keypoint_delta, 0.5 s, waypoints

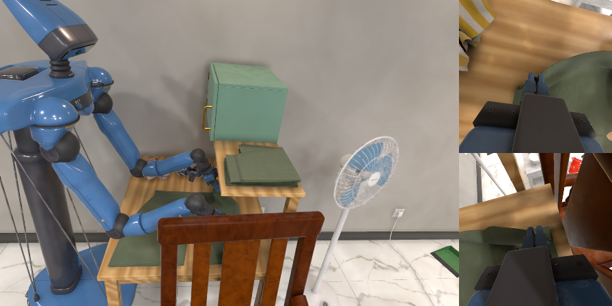R 101 829 840, 70 72 3, 4 0 -100, 7. L 33 872 1219, 51 86 5, 11 0 -99, 7. Base. Camera 932, 5 47 88, 99 -10 0

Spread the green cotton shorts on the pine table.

R447440493500499506501499497 L473476498508496496507496505 B500500500
